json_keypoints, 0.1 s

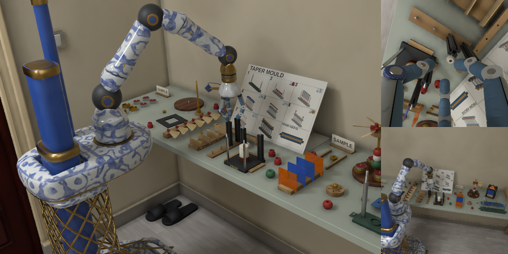R 484 -224 157, 2 -1 -100, 100 2 2, 34, tips 0 -25 146, 22 13 146, -21 13 147. Base. Camera -662 -1449 891, 55 72 -42, 77 -63 -8
{"arm": {"points": [481.0, -223.5, 276.9, 456.7, -224.8, 156.3, 510.4, -223.6, 157.5], "thumb": [0.0, -24.7, 146.4], "index": [21.8, 12.6, 146.2], "middle": [-21.2, 12.8, 146.9]}, "base": [0.0, 0.0, 0.000]}

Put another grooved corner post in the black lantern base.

{"arm": {"points": [485.3, -202.1, 266.7, 459.5, -202.3, 146.5, 513.0, -201.6, 146.9], "index": [21.9, 12.7, 146.1], "middle": [-21.2, 13.0, 146.9]}, "base": [0.2, 0.1, 0.000]}
